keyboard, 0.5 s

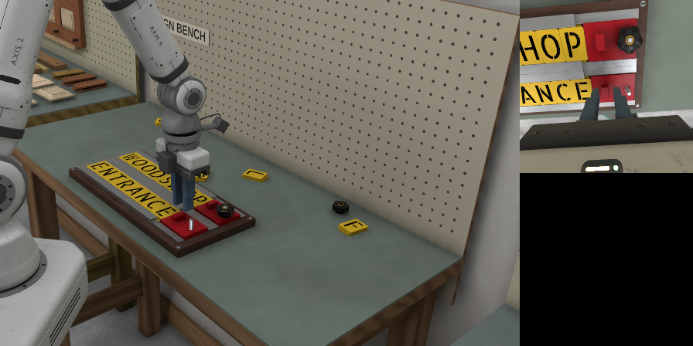R -118 581 1058, 1 100 1, 68 0 -73, 22. Base. Camera 651, 2 43 90, 100 -6 0

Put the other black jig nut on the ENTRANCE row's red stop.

> d119 r2 w41 q7 z22
